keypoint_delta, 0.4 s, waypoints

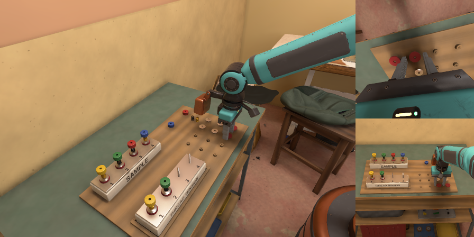R 168 525 614, 0 100 0, -55 0 -83, 41. Camera 1279, -3 59 81, 100 4 0

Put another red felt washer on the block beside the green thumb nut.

R500505499501500501500500501
